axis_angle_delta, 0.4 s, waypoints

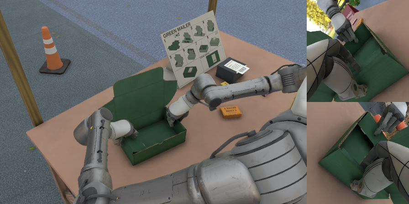R 572 -86 46, 26 -5 -96, 23 97 1, 0, tips 16 37 133, 19 58 133, 7 50 65, -11 47 61. L 624 135 69, 19 -28 -94, 23 94 -23, 24, tips 14 -23 134, 16 -78 136, 7 -47 80, -11 -43 70. Base. Camera 24 559 938, 54 -51 -67, -69 -73 0

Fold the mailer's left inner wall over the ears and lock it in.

right position: -0.1 -0.3 -0.9; rotation: -0.62 0.78 -0.09 0.6; gripper: 0.0; thumb: 0.1 1.4 -0.4; index: 0.1 -0.8 -0.3; middle: 0.0 -0.1 0.3; ring: 0.0 0.0 0.1
left position: 0.1 0.2 -1.1; rotation: 0.97 -0.24 0.04 9.4; gripper: 0.1; thumb: 0.1 -1.2 -0.2; index: 0.1 1.1 -0.2; middle: 0.0 0.0 -0.6; ring: 0.0 -0.1 -0.5
